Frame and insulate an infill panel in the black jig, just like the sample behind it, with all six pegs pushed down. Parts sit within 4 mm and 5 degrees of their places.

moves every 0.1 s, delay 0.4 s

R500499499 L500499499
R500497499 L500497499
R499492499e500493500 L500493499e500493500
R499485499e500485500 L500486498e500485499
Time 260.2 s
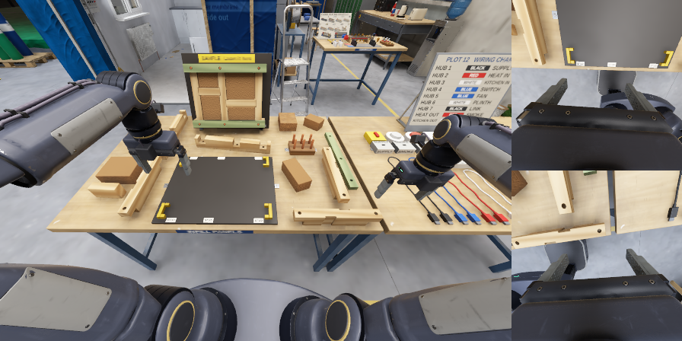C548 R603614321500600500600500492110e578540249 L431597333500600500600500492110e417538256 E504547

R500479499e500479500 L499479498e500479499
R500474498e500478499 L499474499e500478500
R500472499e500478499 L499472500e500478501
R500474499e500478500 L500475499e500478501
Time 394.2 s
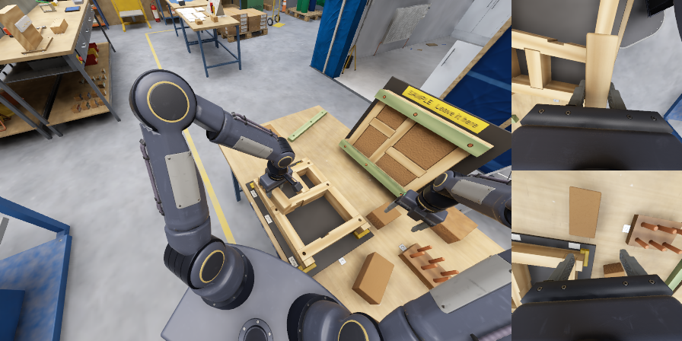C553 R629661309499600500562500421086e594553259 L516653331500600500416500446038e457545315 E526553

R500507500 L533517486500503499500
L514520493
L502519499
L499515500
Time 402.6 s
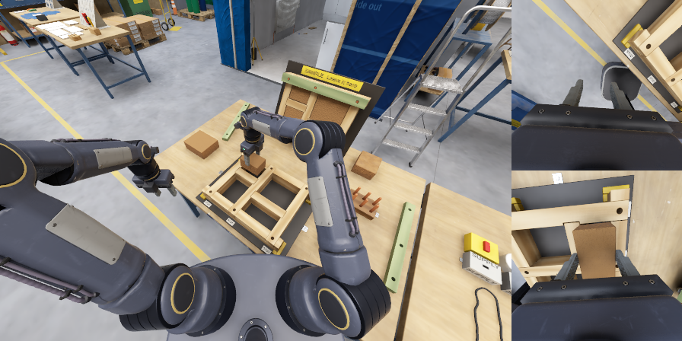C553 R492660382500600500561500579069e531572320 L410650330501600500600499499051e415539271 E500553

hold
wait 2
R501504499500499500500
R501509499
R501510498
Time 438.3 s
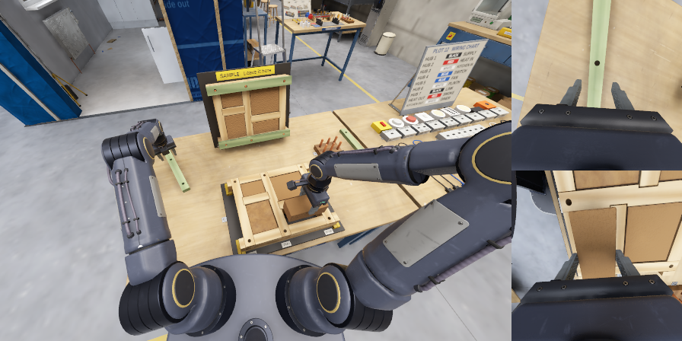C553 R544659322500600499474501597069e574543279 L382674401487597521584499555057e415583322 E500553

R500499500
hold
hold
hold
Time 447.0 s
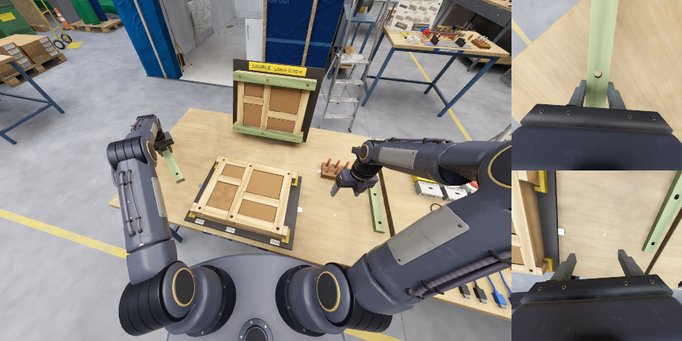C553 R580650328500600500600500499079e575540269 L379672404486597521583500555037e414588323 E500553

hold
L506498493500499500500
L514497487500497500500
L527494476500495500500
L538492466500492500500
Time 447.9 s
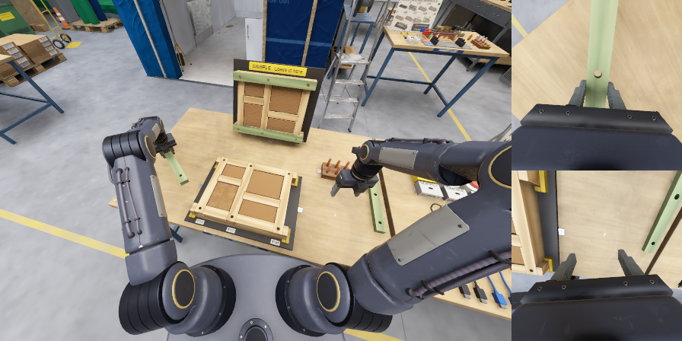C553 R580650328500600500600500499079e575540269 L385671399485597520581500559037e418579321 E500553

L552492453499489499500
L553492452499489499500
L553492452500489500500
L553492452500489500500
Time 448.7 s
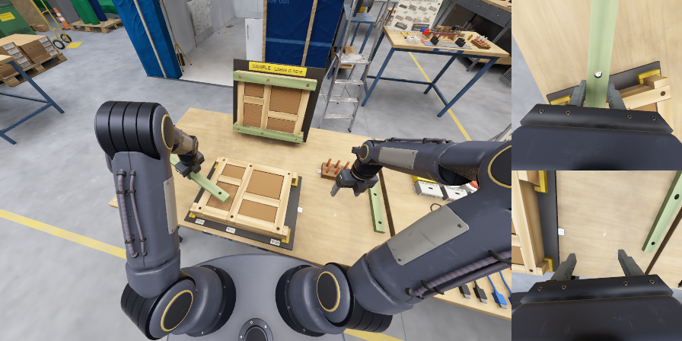C553 R580650328500600500600500499079e575540269 L429664359480597515558499582037e453547298 E500553

L553493452500489500500
L551495453499489500500
L548500457499490500500
L539507465500492499500
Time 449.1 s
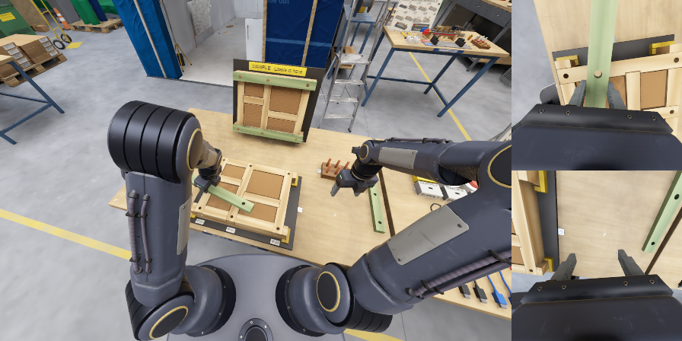C553 R580650329500600500600500499079e575540269 L448661343478597512546500589037e464543287 E500553

L526515476500495499500
L511520489
L503519497
L500515499
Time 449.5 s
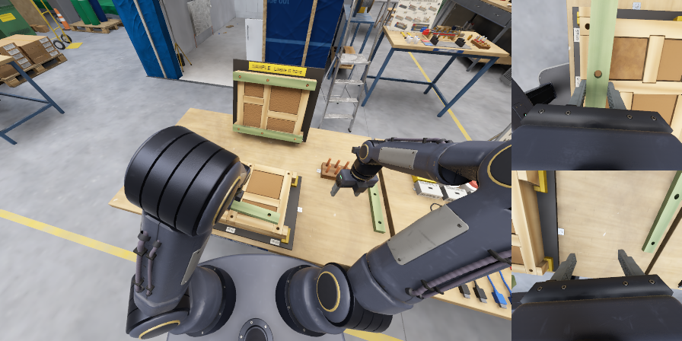C553 R580650329500600500600500499079e575540270 L471660322476597508530500595037e480542268 E500553

L499508499
L499502499500500500500
hold
hold
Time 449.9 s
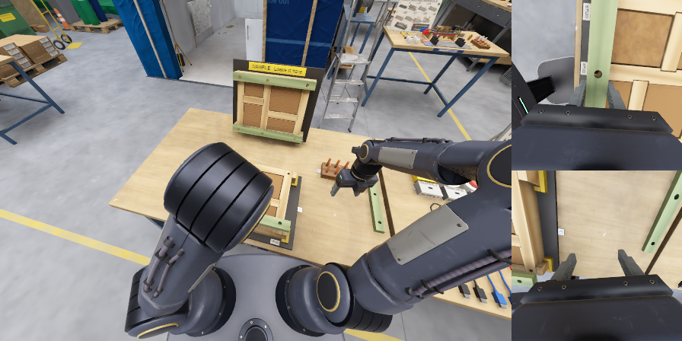C553 R580650329500600500600500499079e575540270 L476668317476597507527500596037e486546271 E500553

hold
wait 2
L498499499
hold
hold
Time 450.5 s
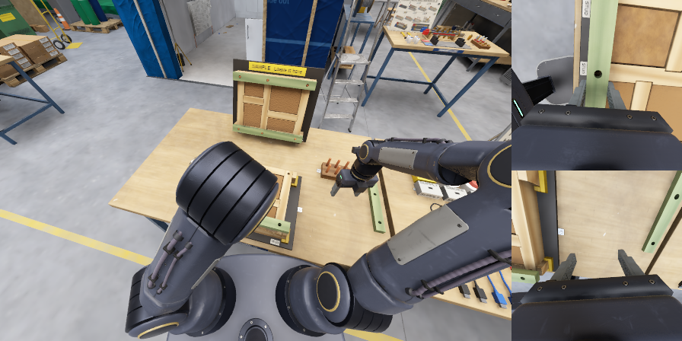C553 R580650329500600500600500499079e575540270 L476669317476597507527500596037e486546271 E500553

hold
L499505499
L498510498
L498510498
L499506498
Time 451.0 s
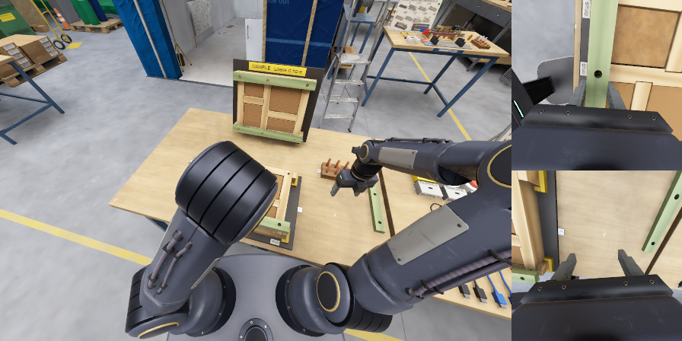C553 R580650329500600500600500499079e575540270 L475669317476597507527500596037e486546272 E500553

L499505499
L499504499
hold
hold
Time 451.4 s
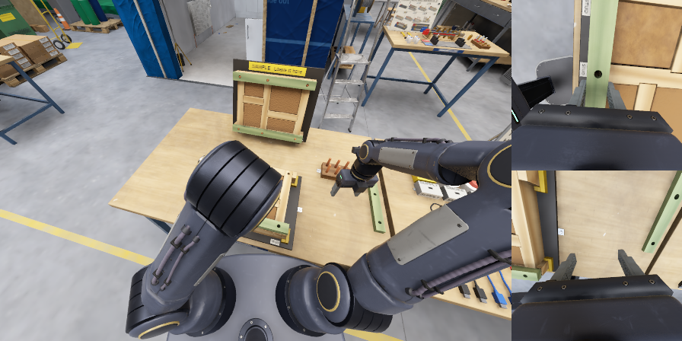C553 R580650329500600500600500499079e575540270 L475673317476597507527500596037e488548274 E500553

hold
L499500499500500500514
hold
hold
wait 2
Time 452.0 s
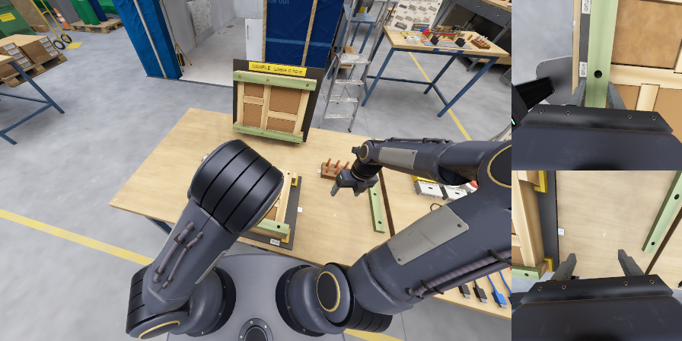C553 R580650329500600500600500499079e575540270 L475674317476597507527500596037e489549275 E500553

hold
R502500500500500500478 L499496499
R508501503500501500500 L499490499
R520504508500503500500 L496482500500502499500
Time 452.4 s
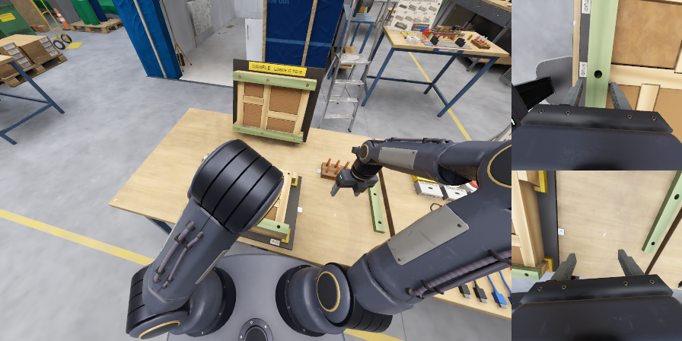C553 R580650329500600500600500499079e575540270 L475674317476597507527500596051e489549275 E500553

R533507514500504500500 L490475501500505499500
R544509520500505500500 L476472504499513498500
R551510524501506499500 L460475508498523496500
R556512525501507499500 L446480511497530495500
R558513526500507499500 L440484511497533495500
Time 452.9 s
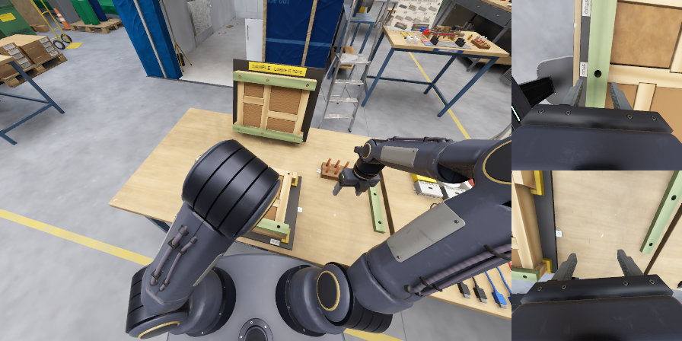C553 R586652331500600500600500496063e577542274 L474669317477597507529500596051e483544272 E500553

R559513526500507500500 L440486510496534496500
R559512525501507500500 L440487510495534496500
R555514523501507499500 L441488510495534497500
R553518523501507499500 L439488511495535498500
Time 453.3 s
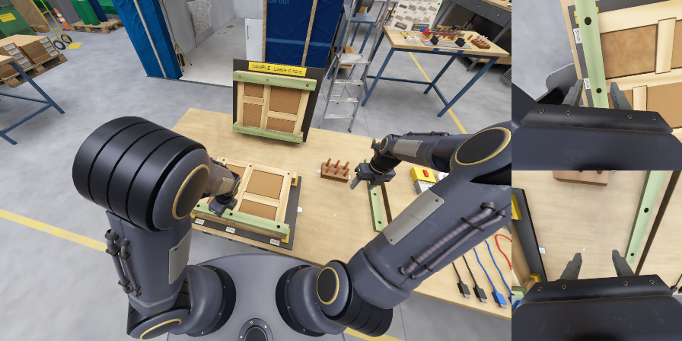C553 R608657341500600500599500487057e584551286 L457660321486598510560500580051e455535273 E500553

R542522519501505499500 L442488510495533499500
R527523512501503499500 L449489508495529499500
R513521506 L457491506495524499500
R504516502 L471494504497517500500
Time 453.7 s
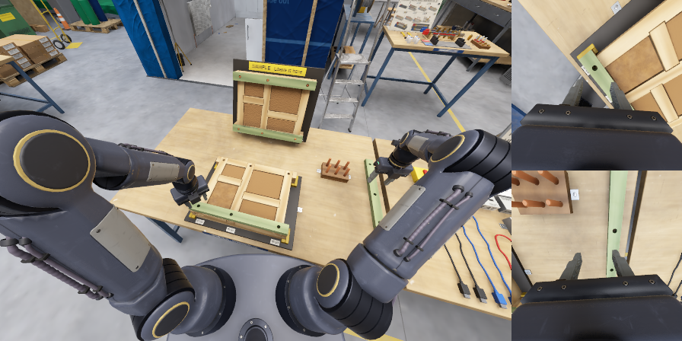C553 R632663352500600500597500477057e594568298 L432654326497600508591500542051e428535272 E500553

R500510501 L484497502499510501500
R499505499500500500500
hold
hold
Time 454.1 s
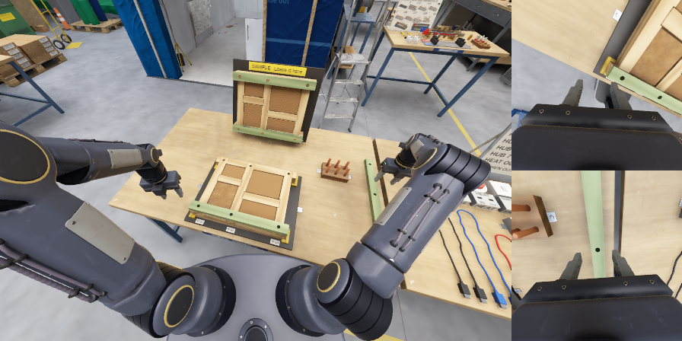C553 R643672356500600500596500473057e598579302 L412650330501600501600499505051e421537273 E500553

hold
hold
hold
R500505500
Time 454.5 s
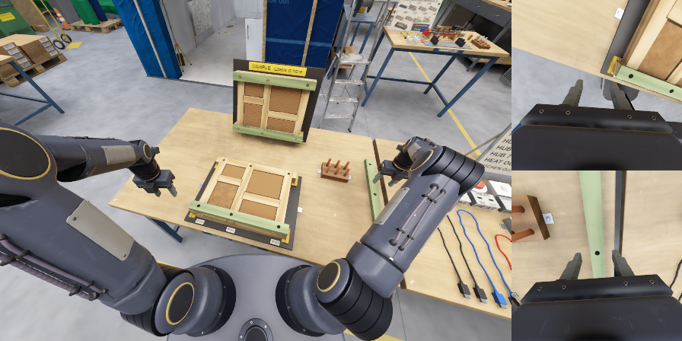C553 R643675356500600500596500473057e598580302 L410650330500600501600500499051e421538273 E500553

R500513500
R499523499
R499530499
R499531499
R499528500
R499521499
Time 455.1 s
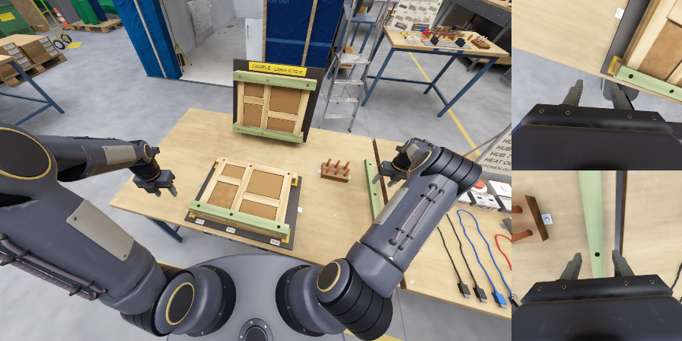C553 R643678356500600500596500473057e599583303 L410650330500600501600500499051e421538273 E500553

R499514499501500500469
hold
hold
R500499499
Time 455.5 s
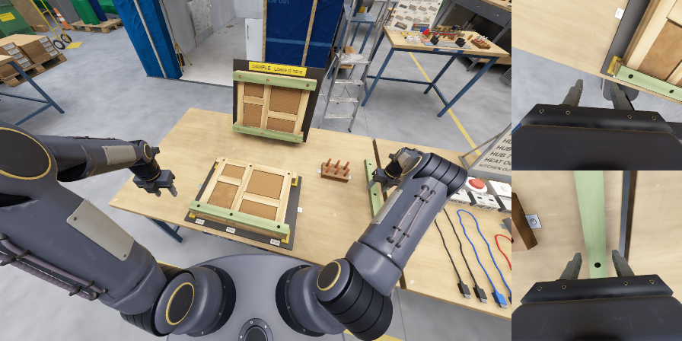C553 R643690356500600500596500473057e601589305 L410650330500600501600500499051e421538273 E500553

hold
hold
R499498499500500500490
R499492499500500500490
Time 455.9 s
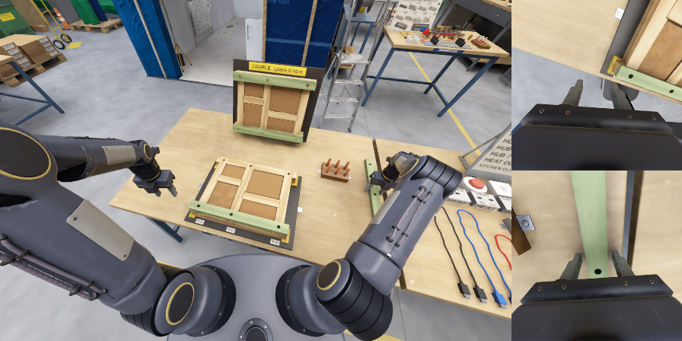C553 R643694356500600501596501473046e601591306 L410650330500600501600500499051e421538273 E500553

R499482499500500500490
R497467500500501499500
R492453501500502499500
R477448504500507500500
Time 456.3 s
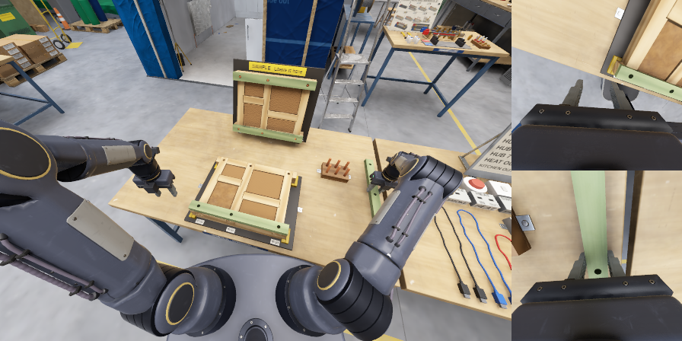C553 R642694356500600500596501473038e601591305 L410650330500600501600500499051e421538273 E500553

R461452506500512500500
R446465508500516500500
R437478510500518500500
R433489511499519501500
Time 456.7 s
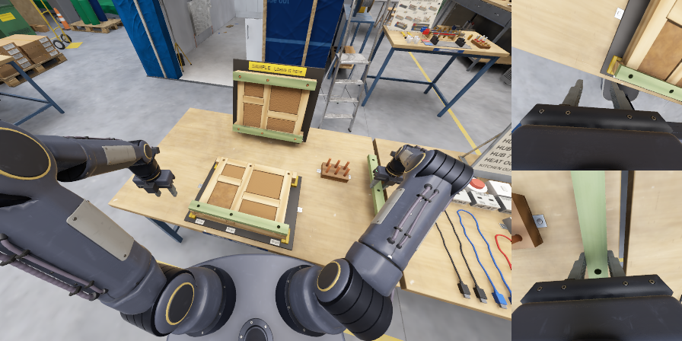C553 R641682357500600500596500472038e598582304 L410650330500600501600500499051e421538273 E500553

R433493512499520501500
R434494511500520500500
R433494511500520500500
R432493511500520501500
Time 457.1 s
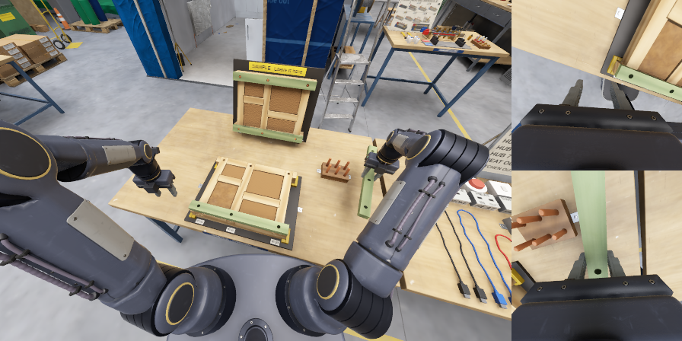C553 R618667361501600501586500449038e583565303 L410650330500600501600500499051e421538273 E500553

R433494511500520501500
R433494511500520500500
R434494511500520500500
R434494511500520500500
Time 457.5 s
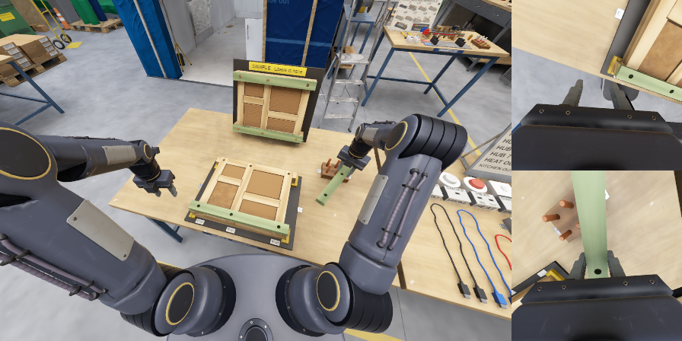C553 R590664367500600500567500426038e568559306 L410650330500600501600500499051e421538273 E500553

R434495511500519501500
R432494511500520501500
R434494511501520500500
R434494511501520500500
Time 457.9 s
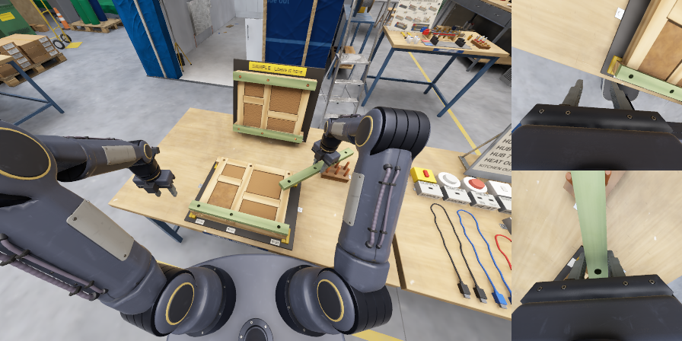C553 R562662372500600500542500409038e552557309 L410650330500600501600500499051e421538273 E500553

R433495511500520500500
R435495511500520500500
R435497511500520501500
R441503510501518501500
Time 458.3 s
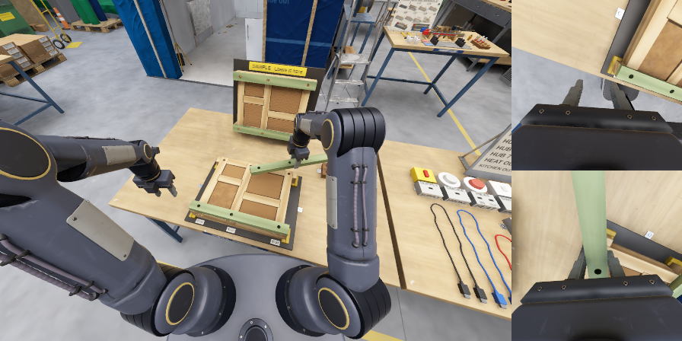C553 R537661377500600500518500402038e539559311 L410650330500600501600500499051e421538273 E500553

R451511508501515500500
R470516505500509500500
R488519501
R499518500501501501500
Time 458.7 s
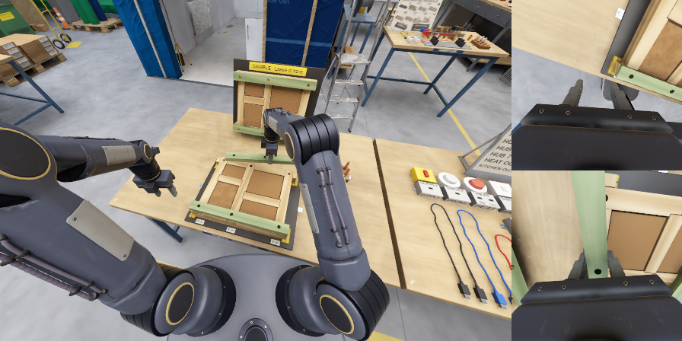C553 R506659383500600500485500401038e518568313 L410650330500600501600500499051e422538273 E500553

R501514499
R502507499
hold
hold
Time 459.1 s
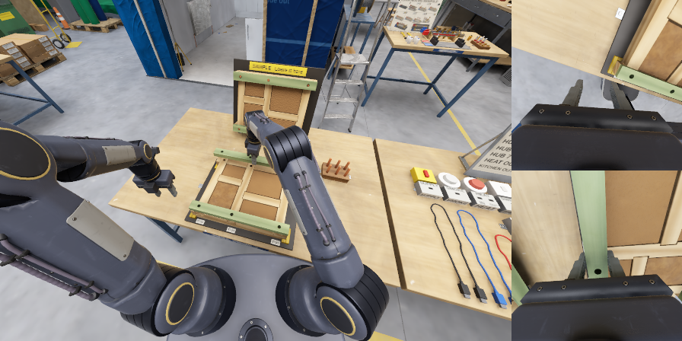C553 R495666385500600499474500404038e513575315 L410650330500600501600500499051e422538273 E500553

hold
hold
hold
hold
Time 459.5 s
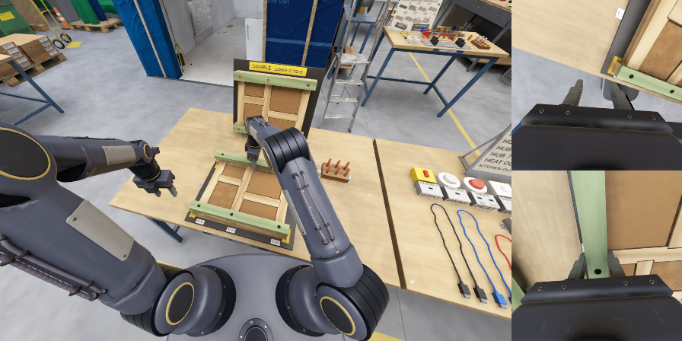C553 R495670385500600500473500404038e513576316 L410650330500600501600500499051e422538273 E500553

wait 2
R502504499
R503510499499500500500
R503511498
R502507499
R501504499
R500504498
hold
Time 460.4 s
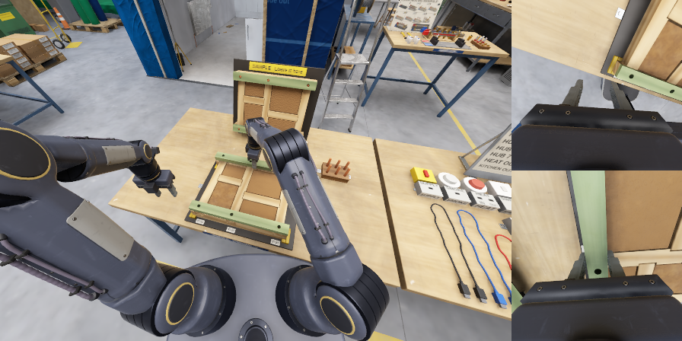C553 R496673385500600499473499404038e513578317 L410650330500600501600500499051e422538273 E500553

R501500499
R501500499
hold
R501500499500500500514
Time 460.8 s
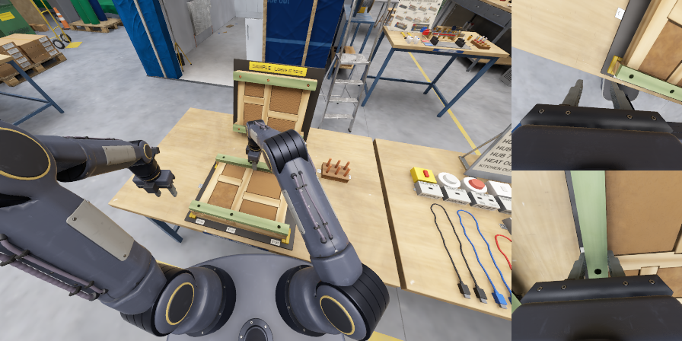C553 R496675385500600500473500404038e513579317 L410650330500600501600500499051e422538273 E500553

hold
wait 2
R501498499
R501492499
R502484499501500500474
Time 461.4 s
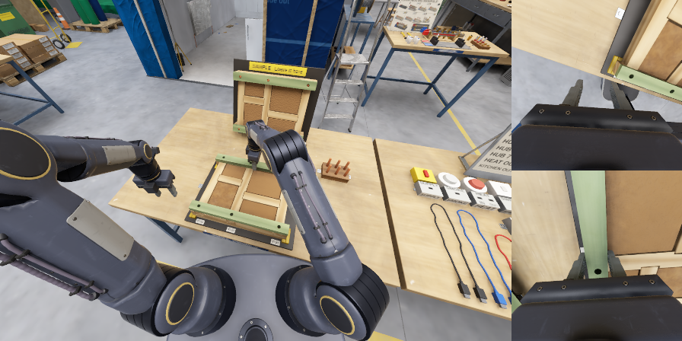C553 R496675385500600500473500404052e512579317 L410650330500600501600500499051e422538273 E500553

R509476499501496500500
R520473499500491500500
R540477499500482500500 L501499499
R558483499500473500500
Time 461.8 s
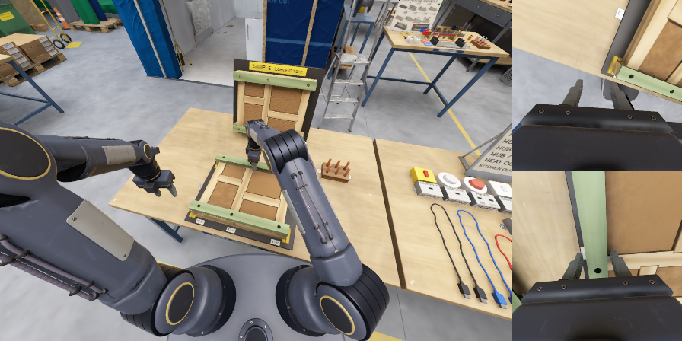C553 R496672385500600500473500404052e513578316 L410650330500600501600500499051e422538273 E500553

R567489499500469500500
R568493499499468500500
R569494499499467500500
R571494499500466500500
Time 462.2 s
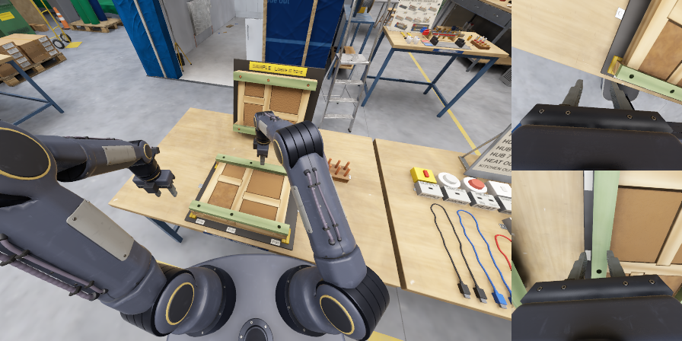C553 R508664384501600500493500400030e519571315 L410650330500600501600500499051e422538273 E500553

R569495498500467500500
R569495498500468500500
R569495499500467500500
R569495499500467500500
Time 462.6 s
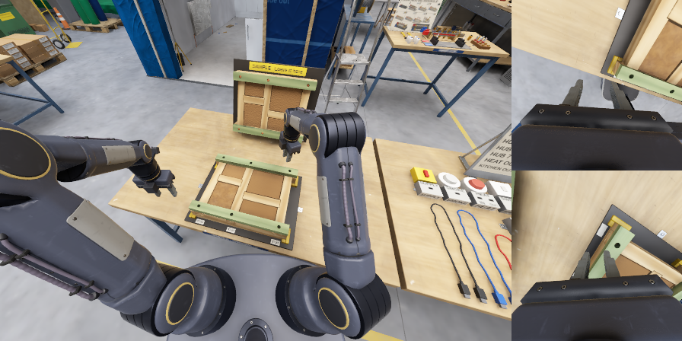C553 R540660384500600500544500410026e542564315 L410650330500600501600500499051e421538273 E500553

R566498499500468500500
R563503499500469500500
R548511499500476499500
R530518499500485499500
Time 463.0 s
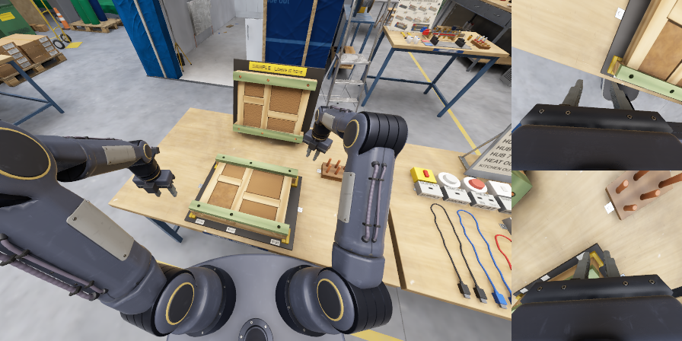C553 R568659384500600500580500441026e560565314 L410650330500600501600500499051e421538273 E500553

R513518499
R504515499501498500500
R499508499
hold
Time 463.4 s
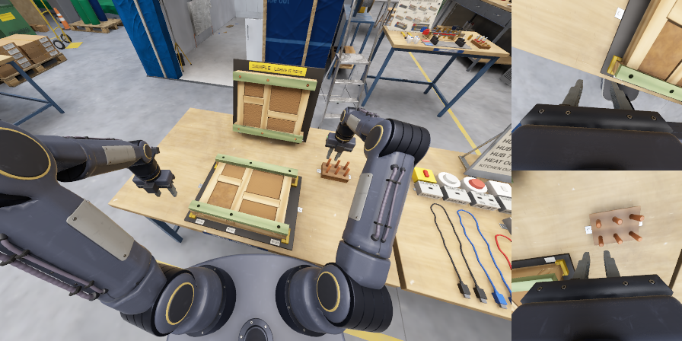C553 R589663383500600500596500471026e572571314 L410650330500600501600500499051e421538273 E500553

hold
hold
hold
hold
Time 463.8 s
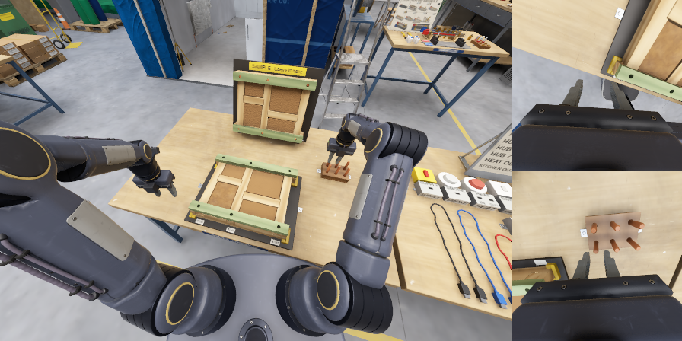C553 R590667383500600500596500473026e573573315 L410650330500600501600500499051e421538273 E500553

hold
R499499499
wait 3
R499504498
R498508498
R499513498
R500515499500500500500
R500514499
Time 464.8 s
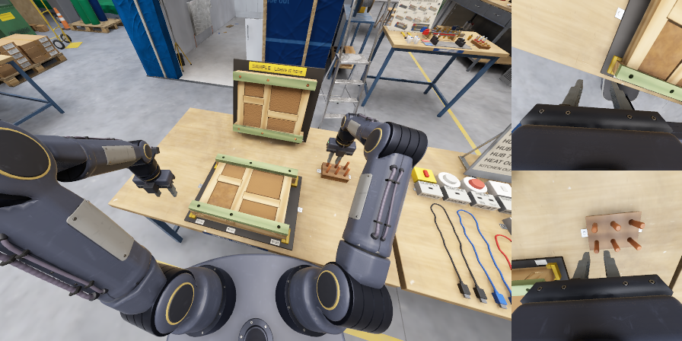C553 R590667383500600500596500473026e573573315 L410650330500600501600500499051e421538273 E500553

R499509499500500500481
R500504499
hold
hold
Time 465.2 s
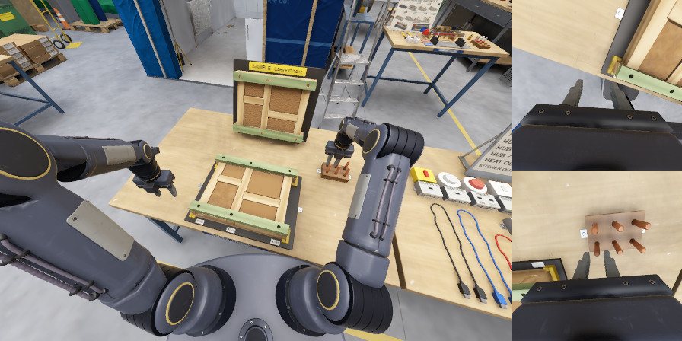C553 R589673383500600500596500473026e573576317 L410650330500600501600500499051e421538273 E500553

hold
hold
R499498499500500500495
R500492499500500500495
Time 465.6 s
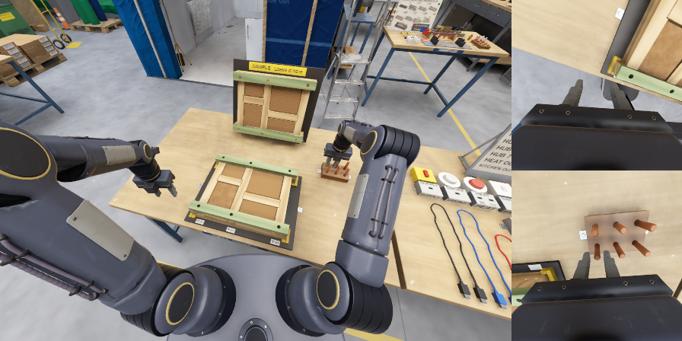C553 R589675383500600500596500473012e573576317 L410650330500600501600500499051e421538273 E500553

R500485499
R498476498
R493471495
R478470487
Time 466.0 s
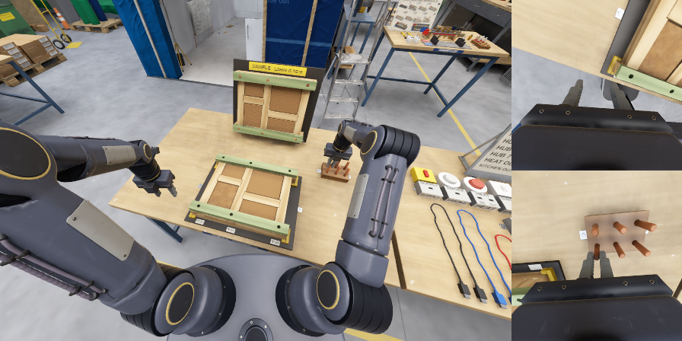C553 R589674383500600500596500473011e573576317 L410650330500600501600500499051e421538273 E500553

R462473478
R449479471
R443483467
R442486467
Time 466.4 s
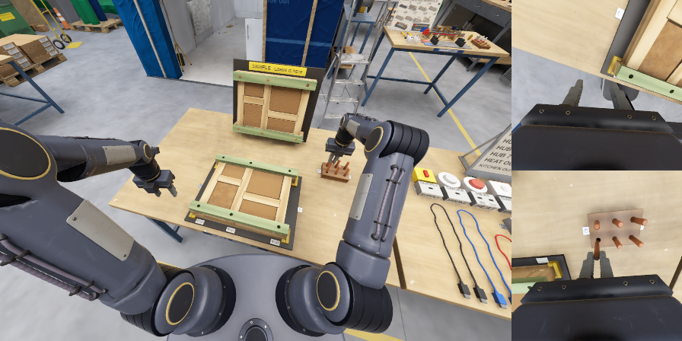C553 R585663381500600500596500473011e571568313 L410650330500600501600500499051e421538273 E500553

R442487467
R441488466
R442488466
R443488467
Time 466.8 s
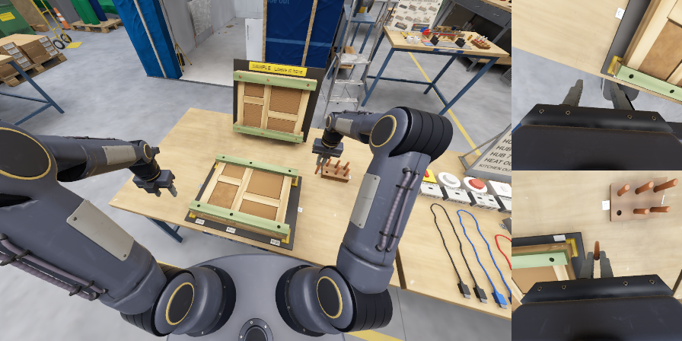C553 R563656369500600500596500473011e562554303 L410650330500600501600500499051e421538273 E500553

R441488467
R442488467
R442488466
R442487466
